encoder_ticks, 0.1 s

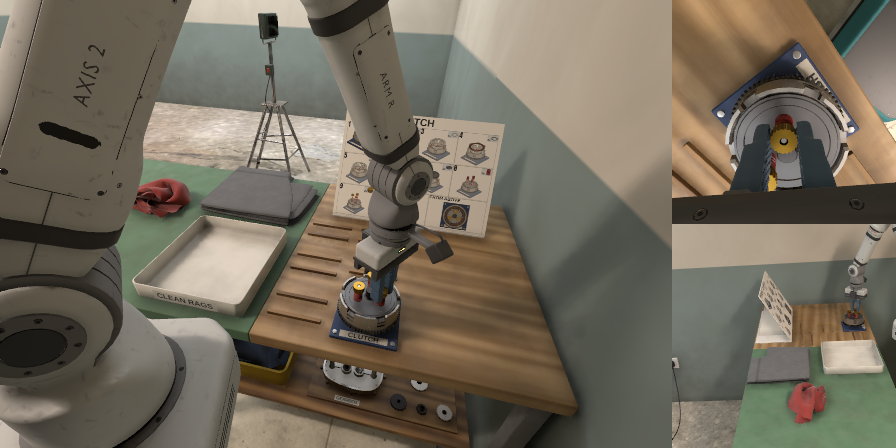R joints 64 25 129 0 26 76, 236 -361 919, 0 0 -100, -65 76 0, 19. Torso joints 535. Base. Camera -155 -242 1333, 82 -7 -57, -7 -100 3
2776,2330,3512,2045,2349,2909,19,535,0,0,2048

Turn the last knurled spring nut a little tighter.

2777,2328,3515,2047,2343,3230,0,535,0,0,2048
